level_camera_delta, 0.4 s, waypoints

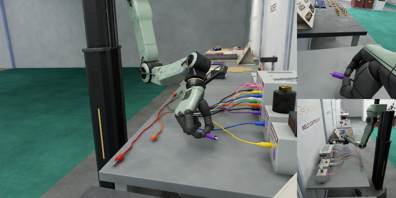R 158 315 700, 33 90 -30, -78 8 -62, 0, tips 22 44 129, 25 64 131, 8 53 78, -14 51 69. Base. Camera 364, -1 25 97, 100 5 0

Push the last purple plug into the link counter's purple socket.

R553502446504466498500t501505497i501494497m500501498r500501499 B500500500
